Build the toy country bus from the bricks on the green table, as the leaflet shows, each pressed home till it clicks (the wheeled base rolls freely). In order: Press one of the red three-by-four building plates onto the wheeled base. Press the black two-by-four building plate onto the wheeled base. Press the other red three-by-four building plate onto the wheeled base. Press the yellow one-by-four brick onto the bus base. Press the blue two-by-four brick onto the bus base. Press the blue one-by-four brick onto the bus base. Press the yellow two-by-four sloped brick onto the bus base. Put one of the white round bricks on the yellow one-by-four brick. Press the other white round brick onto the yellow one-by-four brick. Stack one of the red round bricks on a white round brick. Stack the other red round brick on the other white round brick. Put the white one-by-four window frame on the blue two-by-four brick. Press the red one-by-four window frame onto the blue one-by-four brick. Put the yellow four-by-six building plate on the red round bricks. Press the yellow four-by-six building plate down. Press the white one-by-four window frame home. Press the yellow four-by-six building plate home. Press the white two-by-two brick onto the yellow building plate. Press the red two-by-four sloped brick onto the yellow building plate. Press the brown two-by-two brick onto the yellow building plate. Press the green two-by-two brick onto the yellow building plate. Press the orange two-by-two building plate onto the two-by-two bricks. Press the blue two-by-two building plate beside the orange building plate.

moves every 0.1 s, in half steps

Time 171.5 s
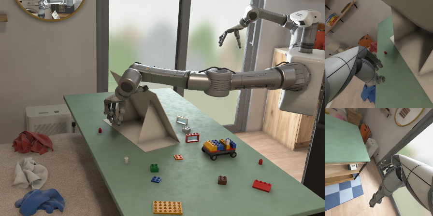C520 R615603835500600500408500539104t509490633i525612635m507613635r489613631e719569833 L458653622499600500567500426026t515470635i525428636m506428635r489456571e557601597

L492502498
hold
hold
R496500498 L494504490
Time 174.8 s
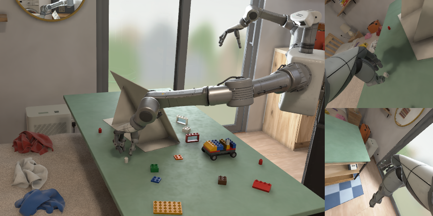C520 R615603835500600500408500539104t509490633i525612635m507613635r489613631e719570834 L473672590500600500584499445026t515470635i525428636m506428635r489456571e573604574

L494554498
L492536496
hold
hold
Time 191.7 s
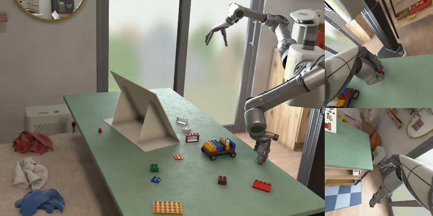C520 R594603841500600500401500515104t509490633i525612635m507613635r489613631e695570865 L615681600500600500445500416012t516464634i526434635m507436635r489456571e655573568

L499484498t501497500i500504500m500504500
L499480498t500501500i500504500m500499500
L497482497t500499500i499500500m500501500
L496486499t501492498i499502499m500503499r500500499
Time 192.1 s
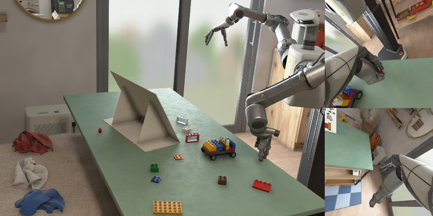C520 R595603841500600500401500515104t509490633i525612635m507613635r489613631e695570865 L615676600500600500445500417011t516464634i526437635m507437635r489456571e657570569

L496492499t501486495i499504498m500506497r500500497
Lt501490497m500505498
Lt501490497i499505498m500505498r500500497
Lt500490497r500500497
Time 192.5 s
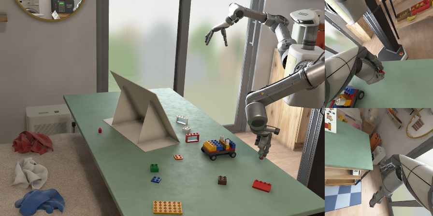C520 R594603841500600500401500515104t509490633i525612635m507613635r489613631e695570865 L615675600500600500445500416008t517461634i525437635m507438635r489456568e658569569

Lt501490497r500500497
Lt500490497r500500497
Lt500490497r500499497
L499504498t500490497r500499497
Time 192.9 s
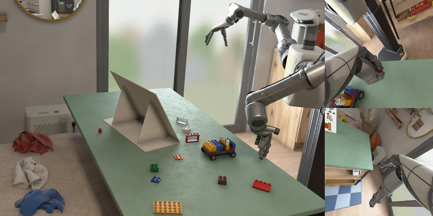C520 R594603841500600500401500515104t509490633i525612635m506613635r489613631e695570865 L615675600500600500445500416008t517461634i525437635m507438635r489456564e658569569

Lt500490497r500499497
Lt500490497r500499498
Lt500490497
Lt500490497r500499499
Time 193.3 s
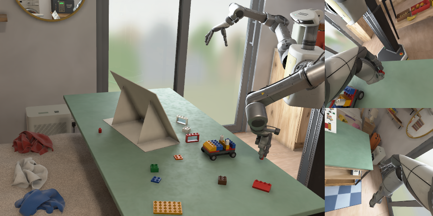C520 R595603841500600500401500515104t509490633i525612635m507613635r489613631e695570865 L615675600500600500445500416008t517461634i525437635m507438635r489454561e658569569

L497492497t500490497
L497472497500498500500t500490497
L494458499500490500500t500490497
L491452502500478500500t500490497e546458515
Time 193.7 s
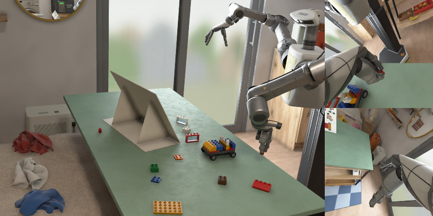C520 R594603841500600500401500515104t509490633i525612635m506613635r489613631e695570865 L615668600500600500449500414008t517461634i525437635m507438635r489454560e660566570

L481452504500468498500t500489496m499506497
L470456507500464498500t500487496i499506498m499507497
L458466513502464499500t500486495i499507498
L451476517502464499500t500485495m500507497
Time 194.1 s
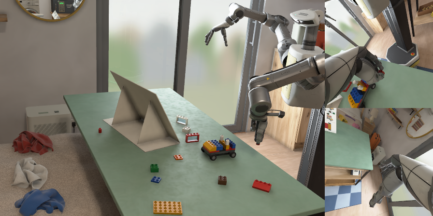C520 R595603841500600500401500515104t509490633i525612635m507613635r489613631e695570865 L609658603501600500473500404007t517461634i526437635m506439635r489454560e665562571

L444484518502464499500t500485495
L442492519502464500500t500485495i499508497
L442498521502464500500t500486495
L442500521502464500500t500486495
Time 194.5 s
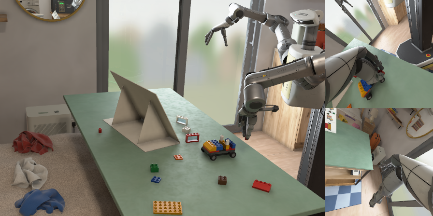C520 R594603841500600500401500515104t509490633i525612635m506613635r489613631e695570865 L597656608502600501500501400006t517461634i526438635m507439635r489454560e662564571

L440502519500464500500t500485495
L440504519500464502500t500485495i498507498
L444506520501464502500t500485495
L448506518501468502500t500486495
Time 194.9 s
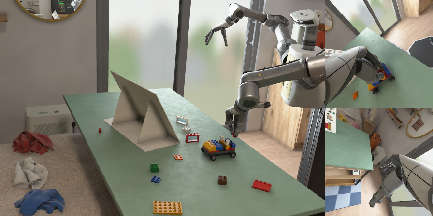C520 R594603841500600500401500515104t509490633i525612635m507613635r489613631e695570865 L587656612502600502523501403007t517461634i526437635m507439635r489454560e659567570

L458510513501474502500t500486495
L471516508501482502500t500486495
L485516503t500486495
Lt500486495i498508497
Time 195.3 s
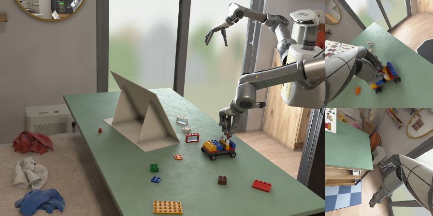C520 R594603841500600500401500515104t509490633i525612635m507613635r489613631e695570865 L580658614501600503536502407007t517461634i526437635m507439635r489454560e657569569

L496506499500500500500t500486495
Lt500486495
L497504497t500486495
Lt500486495
Lt500486495
Lt500486495
Lt500486495
Lt500486495
Lt500486495
Lt499486495
Lt499486495
Lt499486495
Lt499486495
L497506497t499486495
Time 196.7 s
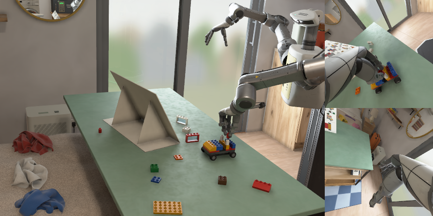C520 R594603841500600500401500515104t509490633i525612635m507613635r489613631e695570865 L580658614501600503536502407007t517461634i526437635m507439635r489454560e657569569

L495512497499500498500t499486495
L495516497497500495500t499486495
L495514497t499486495
L497510497t499486495
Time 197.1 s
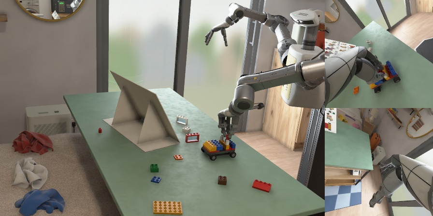C520 R594603841500600500401500515104t509490633i525612635m507613635r489613631e695570865 L580660614503600501536500407007t517461634i526437635m507439635r489454560e655571569

L499508498t499486495
L499508496t499486495
Lt499486495
Lt499486495
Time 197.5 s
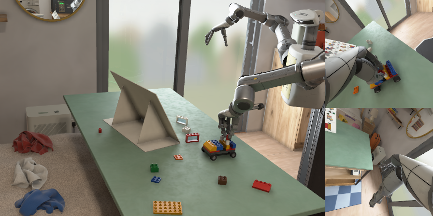C520 R595603841500600500401500515104t509490633i525612635m507613635r489613631e695570865 L580661614503600501536500407007t517461634i526438635m507439635r489454560e655571569

L497508497t499486495
Lt499486495
L496508499t499486495
Lt499486495
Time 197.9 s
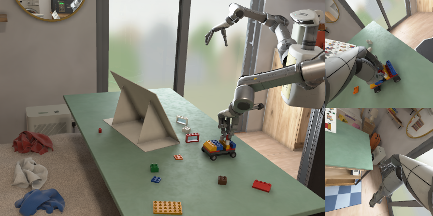C520 R595603841500600500401500515104t509490633i525612635m507613635r489613631e695570865 L580661614503600501536500407007t517461634i526438635m507439635r489454560e655571569

L497510497t499486495
L499512496t499486495
L499516496t498486495
L497518495t498486495
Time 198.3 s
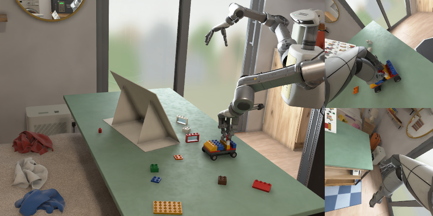C520 R595603841500600500401500515104t509490633i525612635m507613635r489613631e695570865 L580661615503600501536500407006t517461633i525438635m507439635r489454560e655571569

L497520495t498486495
Lt498486495
L499518496t498486496
Lt498487496
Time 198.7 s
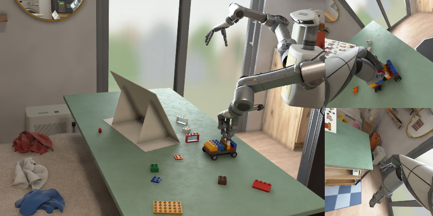C520 R595603841500600500401500515104t509490633i525612635m507613635r489613631e695570865 L580662615503600501536500407006t517461633i526437635m507439635r489454560e654571569

Lt498487496
Lt498486495
L497512495t498486495
L497510495t498486496
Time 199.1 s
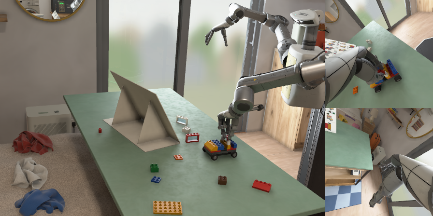C520 R595603841500600500401500515104t509490633i525612635m507613635r489613631e695570865 L580662615503600501536500407006t517461633i526437635m507439635r489454560e654571569

Lt498487496
L499510498t498487496
Lt498486495
Lt498486495
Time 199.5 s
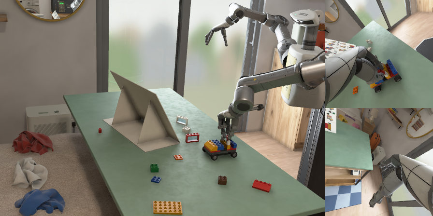C520 R595603841500600500401500515104t509490633i525612635m507613635r489613631e695570865 L580662615503600501536500407007t517461634i526437635m507439635r489454560e655571569

Lt498486495
Lt497486495
L497504495t497486495
L497496495t497486495
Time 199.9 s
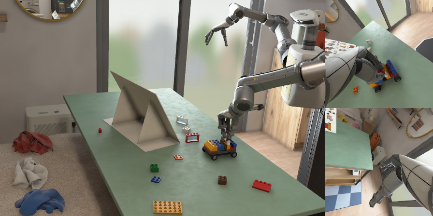C520 R594603841500600500401500515104t509490633i525612635m507613635r489613631e695570865 L580661614503600501536500407006t517461633i526437635m507439635r489454560e655571569

L497492497t497487496
L499494498t497487496
Lt497488496
Lt497487496i499508497
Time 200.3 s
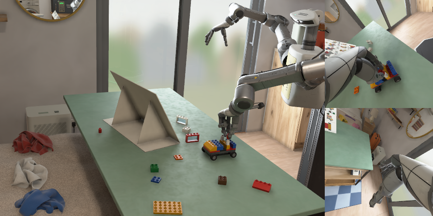C520 R595603841500600500401500515104t509490633i525612635m506613635r489613631e695570865 L580660614503600501536500407005t517460634i526438635m506440634r489454560e655570569

Lt497486495m500505498
Lt497486495
Lt497486495
Lt497486495
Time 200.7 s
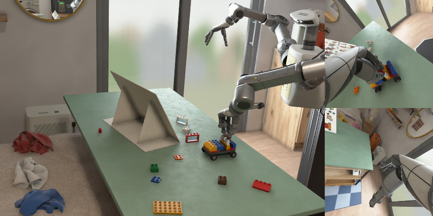C520 R594603841500600500401500515104t509490633i525612635m507613635r489613631e695570865 L580660614503600501536500407005t517460634i526438635m507440635r489454560e655570569

Lt497486495m500506497
Lt497486495
Lt497486495
Lt497486495
Lt497486495
Lt497485495
Lt497485495
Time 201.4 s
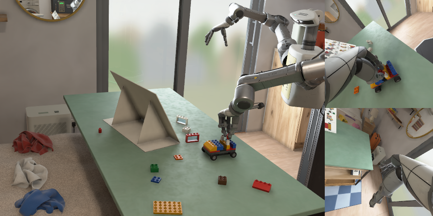C520 R594603841500600500401500515104t509490633i525612635m507613635r489613631e695570865 L580660614503600501536500407006t517461634i527438635m507439635r489454560e655570569

L499506498501502502500t497485495
L500508498500500508500t497485495
L500508498500500508500t497485495
L498508500t497485495
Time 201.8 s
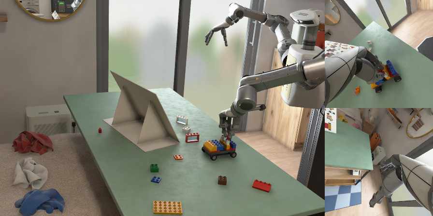C520 R595603841500600500401500515104t509490633i525612635m507613635r489613631e695570865 L581661614498600501536502407006t517461634i527438635m507439635r489454560e657569569

L496510499t497485495
L497510497t497485495
L497508495t497485495
Lt497485495
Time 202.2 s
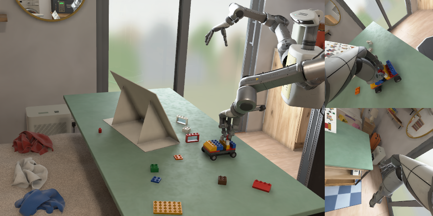C520 R595603841500600500401500515104t509490633i525612635m507613635r489613631e695570865 L580661615498600501535502407006t517461634i527438635m507439634r489454560e656569569

Lt497485495
Lt497485495
L497508497t497485495
L496510499t497485495
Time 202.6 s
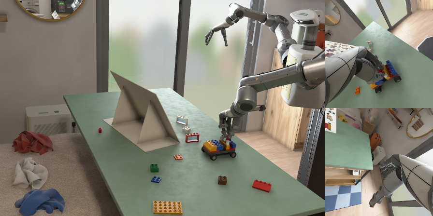C520 R595603841500600500401500515104t509490633i525612635m507613635r489613631e695570865 L580661615498600501535502407006t517461634i527438635m507439634r489454560e656569569

Lt497485495m499506498
L499510496t497485495
Lt497485495
Lt497485495
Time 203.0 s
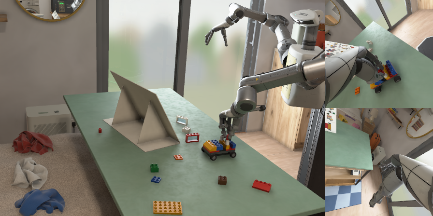C520 R595603841500600500401500515104t509490633i525612635m507613635r489613631e695570865 L580661615498600501535502407005t517461634i527438635m506440635r489454560e656569569

L497512497t497486495
Lt497486495
Lt497486495i497509497
Lt497486495
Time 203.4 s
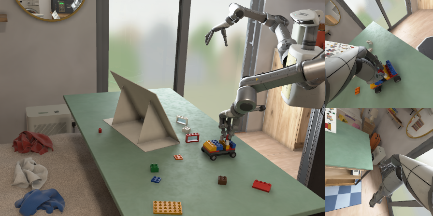C520 R595603841500600500401500515104t509490633i525612635m507613635r489613631e695570865 L580661615498600501535502407005t517460634i526438635m506440635r489454560e656570569

Lt497486495
Lt497486495
Lt497486495
L499508496t497486495
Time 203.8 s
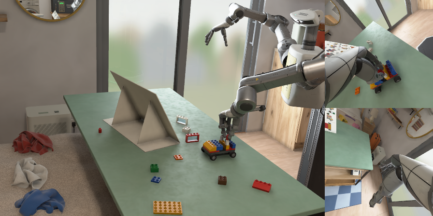C520 R595603841500600500401500515104t509490633i525612635m507613635r489613631e695570865 L580661615498600501535502407005t517460634i526437635m506440635r489454560e656570569

L499500496t497486495
L497492497t496486496
L497492497t496486495
Lt496486495
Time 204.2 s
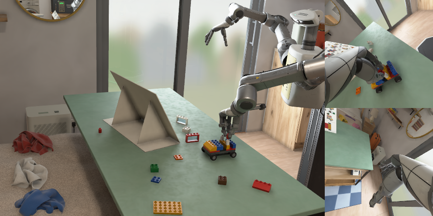C520 R594603841500600500401500515104t509490633i525612635m507613635r489613631e695570865 L580660614498600501535502407006t517461634i526437635m506440635r489454560e657569569

Lt496486495
Lt496486495
Lt496486495
Lt496486495
Lt496486495
Lt496486495
Lt496486495m501505498
Lt496486495i498510496
